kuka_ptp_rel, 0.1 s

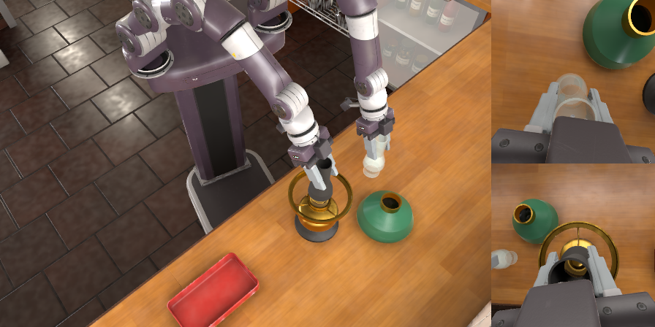R joints -25 42 10 77 0 21 0, 601 68 1146, 44 21 -87, 43 -90 0, 40. L joints 13 44 14 100 1 3 -1, 524 294 1021, 33 7 -94, 22 -98 0, 40. Torso joints 877. Base. Camera 1054 -275 2021, -54 18 -82, 41 91 -7

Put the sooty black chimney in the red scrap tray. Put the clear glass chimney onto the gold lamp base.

R: PTP_REL {A1 -0.01, A2 -0.86, A3 -0.65, A4 -0.28, A5 0.00, A6 1.79, A7 0.01}
R: GRIP(30.1)
L: PTP_REL {A1 -0.03, A2 -1.75, A3 -0.50, A4 0.71, A5 -0.23, A6 1.55, A7 0.26}
L: GRIP(0.9)
